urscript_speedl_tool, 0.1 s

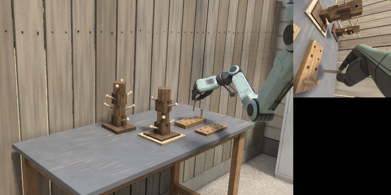R 298 421 1722, -30 73 62, -95 -14 -29, 3, tips 19 40 148, 21 70 151, 8 53 77, -13 50 69. Camera 569, 1 24 97, 100 -4 0

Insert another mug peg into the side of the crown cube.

speedl(in_tool([0.055, 0.101, -0.144, -0.53, -0.17, 0.36]), a=5)
rq_move(255)
set_thumb([0.000, 0.000, 0.000])
set_index([0.000, 0.000, 0.000])
set_middle([0.000, 0.000, 0.000])
set_ring([0.000, 0.000, 0.000])
